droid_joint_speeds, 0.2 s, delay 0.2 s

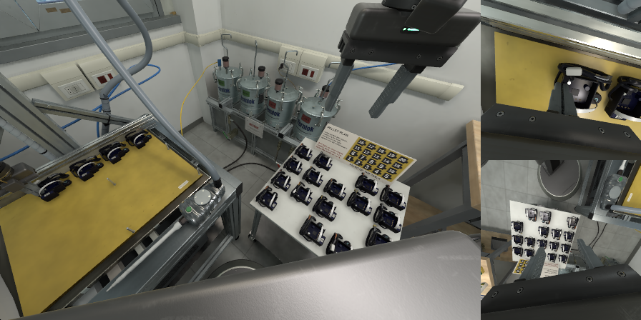R joints 163 35 -114 126 -73 59 -158, 331 -238 1309, 0 0 -100, 42 91 0, 62. L joints 92 52 -127 37 -64 25 -57, 535 698 911, 6 6 -100, 65 -76 0, 2. Torso joints 773. Base. Head -9 51. Camera 125 -11 1462, 62 -10 -78, -17 -99 0

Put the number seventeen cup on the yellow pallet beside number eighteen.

[0.00, -0.01, 0.00, -0.01, 0.00, 0.00, 0.00, 0.44, 0.00, -0.01, -0.01, -0.03, 0.00, 0.02, -0.01, 1.00, -0.001, 0.000, 0.000, 0.00, 0.00, 0.00]
